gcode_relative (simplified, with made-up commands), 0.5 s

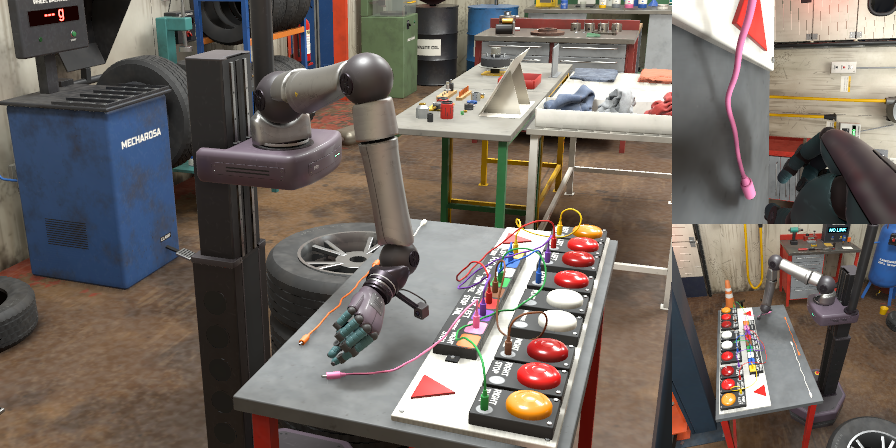R 352 -407 46, -61 -48 -64, 51 -85 14, 12, tips 15 28 125, 16 66 125, 6 43 74, -10 40 66, -22 39 60. Base. Camera 877 -1640 764, -37 87 -33, 92 38 -2

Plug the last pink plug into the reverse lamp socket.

G91 G1 X-0.1 Y-1.2 Z-28.2 A0.0 B0.0 C-1.1 S11.7
